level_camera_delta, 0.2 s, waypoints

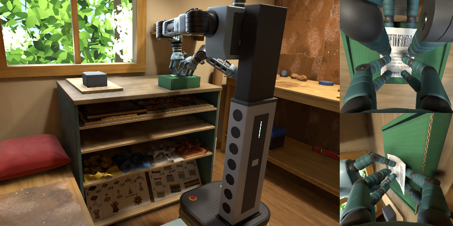R 93 221 1638, -47 60 65, 31 80 -52, 29, tips 19 -23 131, 19 22 131, -19 24 131, -19 -22 131. L 63 239 1691, 8 99 -11, -83 0 -56, 20, tips 19 18 131, 19 -18 131, -19 -18 131, -19 18 131. Base. Camera 1180, 1 29 96, 100 -4 0

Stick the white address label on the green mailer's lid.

R507500491500500500501t500500500i500500500m500500500r500500500 L499506500499500499500t500499500i500500500m500500500r500499501
